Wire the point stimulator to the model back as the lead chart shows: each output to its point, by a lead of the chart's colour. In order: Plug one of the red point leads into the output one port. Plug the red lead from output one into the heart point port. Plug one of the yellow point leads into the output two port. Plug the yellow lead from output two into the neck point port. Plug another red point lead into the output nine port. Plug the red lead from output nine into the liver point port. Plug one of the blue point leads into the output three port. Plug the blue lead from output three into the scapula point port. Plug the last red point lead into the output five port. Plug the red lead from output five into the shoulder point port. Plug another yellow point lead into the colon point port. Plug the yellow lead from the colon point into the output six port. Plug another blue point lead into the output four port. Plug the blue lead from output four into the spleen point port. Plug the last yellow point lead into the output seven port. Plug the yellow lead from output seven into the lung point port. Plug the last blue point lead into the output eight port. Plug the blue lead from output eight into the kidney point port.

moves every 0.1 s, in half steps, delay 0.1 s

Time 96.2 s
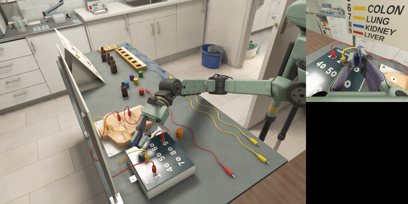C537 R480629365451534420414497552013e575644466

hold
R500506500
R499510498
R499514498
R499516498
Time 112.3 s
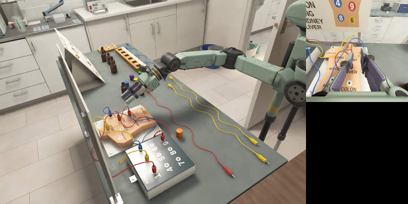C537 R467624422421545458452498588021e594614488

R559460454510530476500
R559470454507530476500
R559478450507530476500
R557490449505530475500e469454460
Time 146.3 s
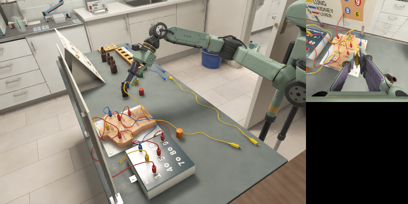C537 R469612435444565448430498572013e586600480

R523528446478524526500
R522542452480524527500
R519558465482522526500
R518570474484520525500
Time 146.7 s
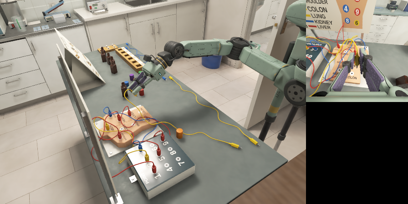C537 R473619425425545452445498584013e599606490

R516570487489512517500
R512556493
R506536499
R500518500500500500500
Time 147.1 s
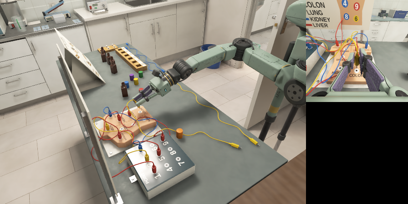C537 R476631423417535455452498588013e606609493

R497508499
R497506499
R499504498
R499502498e500498500
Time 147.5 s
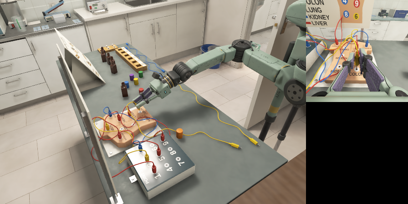C537 R476633423417534455452498588013e606611493

Re500498500
hold
hold
R500504500
R500506500
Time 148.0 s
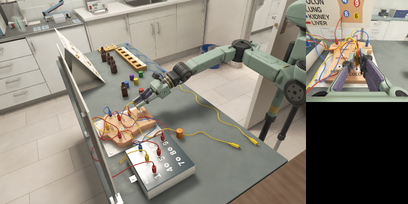C537 R476633422417535455452498588013e605611493

R497512499
R497514499
R500512500
R504506503
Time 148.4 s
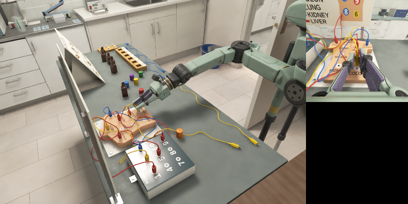C537 R475636422417534455452498588013e605612493

R509504504
R513504507e514494506
R513504507e514492506
R511504508e512498505
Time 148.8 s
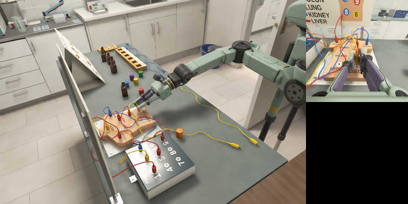C537 R477636423417534455452498588014e606612494

R507504505e509500504
R503506501e503496501
hold
hold
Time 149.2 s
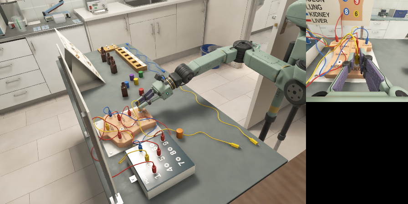C537 R478636424417534455452498588013e608612494

hold
hold
R500508500500500500494
R500512500
R499518498501500497500
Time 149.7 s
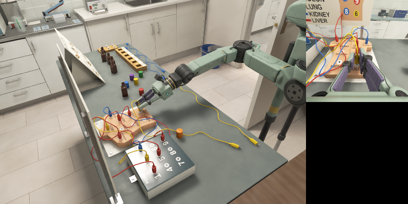C537 R478636424417534455452497588013e608612494

R499520498
R499524498
R499526498500500496500
R499524498504500491500
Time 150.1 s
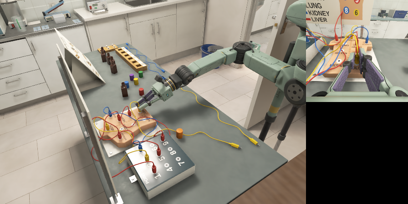C537 R478637424417533455452497588011e608614495

R496520497505500488500
R499508498503500494500
R500502500498500501500
hold
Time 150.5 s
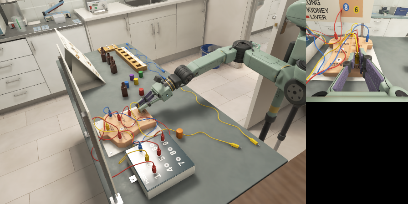C537 R478638424418536456452497588011e607612494

R500500500498500501500
hold
hold
R499500498500500500510
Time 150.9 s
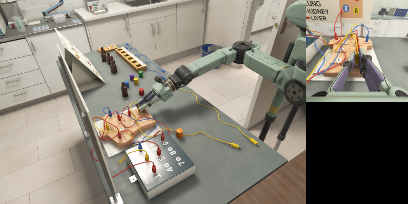C537 R478638424417535455452498588011e608614494

R499500498500500500509
hold
hold
R504498503
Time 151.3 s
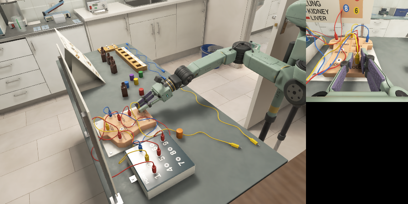C537 R478638423417535455452498588020e607614494

R523490513
R545478521e547474516
R569460522502504495500e567456519
R581446511505508488500e568440513
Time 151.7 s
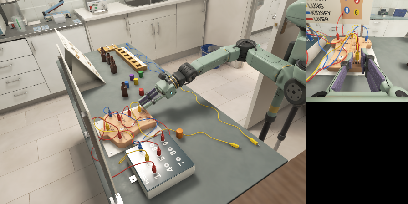C537 R484635426417535456452498588020e612612496

R580438493510516481500e553420501
R569436476511520474500e525398484
R558442464511524469500e502398474
R555450459511526469500e479424470
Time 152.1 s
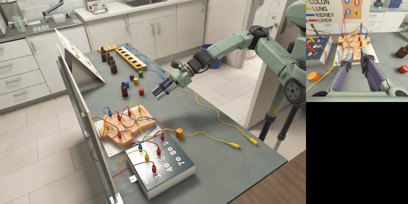C537 R499623425419549468463499593020e623596497

R559462453510526467500e463454474
R560476452510524467500e450472475
R559490454507526467500e440482473
R561502453505526468500e432490471
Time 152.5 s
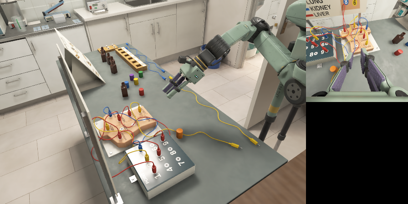C537 R511616416428568486480498598020e618585491

R559512454504526469500e424502468
R558518455503528467500e419504464
R556522456500528466500e425502461
R558522455500528466500e438484456
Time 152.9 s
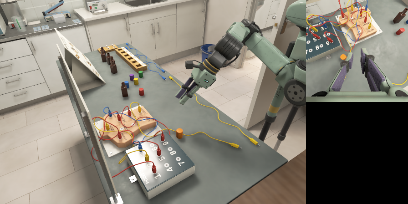C537 R524618407443582500499500600020e604584486

R559522454499528469500e445484457
R559522454497528470500e439502458
R561524453495528469500e445506461
R564524454493528470500e458498464
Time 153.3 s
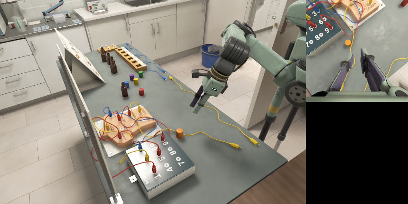C537 R536623397463593507518500598020e591583477

R567526452491530471500
R569526451491530471500
R574528449489528472500
R578528447488528474500
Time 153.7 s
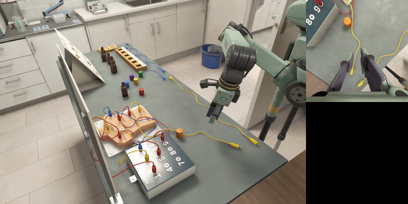C537 R550628388484598507538500592020e584582470

R575524450488526477500
R565518456490522481500
R539510472493512488500
R516508487
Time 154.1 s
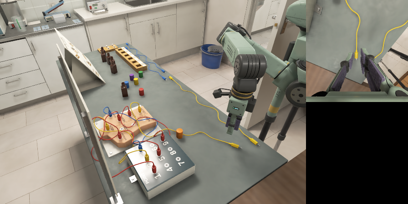C537 R564633378499600501553500585020e581581466

R504506498
R502506499
hold
hold
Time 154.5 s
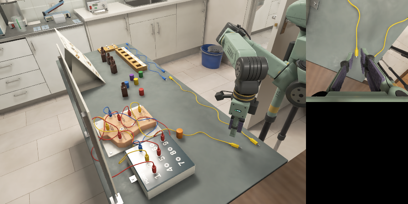C537 R565634377500600501554500584020e580581466

hold
R502526499
R501550497497502499500
R501562497
R502560499
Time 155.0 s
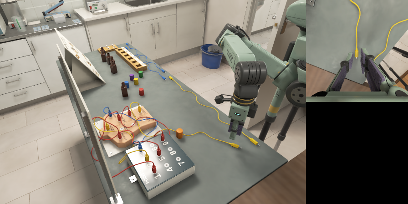C537 R565639377500600500554500584020e579583466

R502548499e490524503
R500534500
R500518500
R500508500
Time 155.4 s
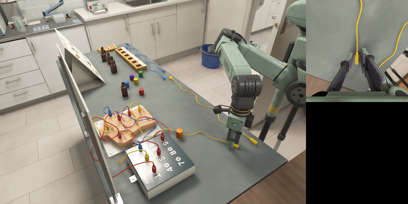C537 R565649377500600499554500584020e577588467

hold
hold
hold
R500502500e509478500
Re519456497
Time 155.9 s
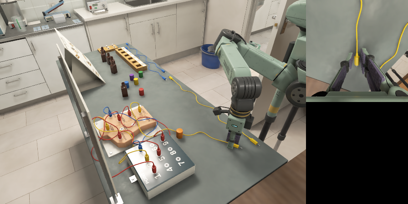C537 R565650377500600500554500584020e577588467

Re524446494
hold
hold
hold
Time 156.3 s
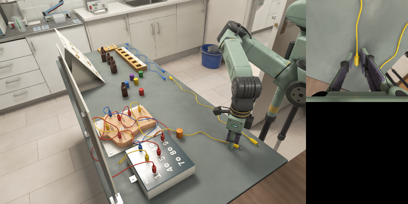C537 R565650377500600500554500584020e581580466

R500502500500500500491
hold
hold
hold
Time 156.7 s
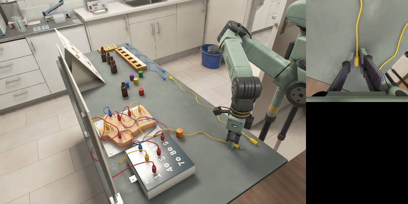C537 R565650377500600500554500584014e581579466

R497492499
R493466504501496502500e495518507
R486438512503490505500e488538511
R475418520505482509500e492530511
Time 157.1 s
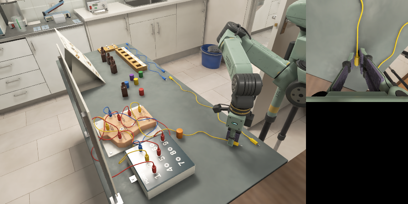C537 R564646377499600500553500585013e580581466

R462406530507474512500e507502508
R455406535509470516500e518482508
R452410542508466519500e523482513
R446424547508466519500e529484521
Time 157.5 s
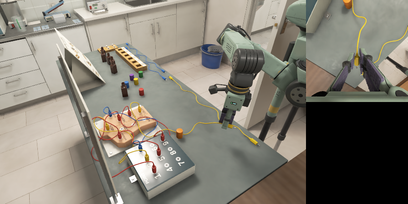C537 R557627384489599503536501593013e581583468

R443442554508466519500e533492528
R438458558506466520500
R440468557503466519500
R438478558501466520500
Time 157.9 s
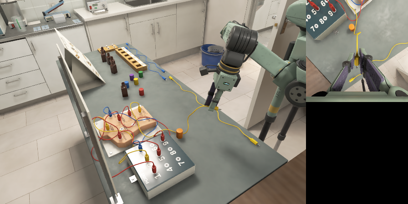C537 R545616395476597502512501599013e587582474

R440484557502466521500
R443488558500466521500
R444488557500466521500
R443490551499468519500
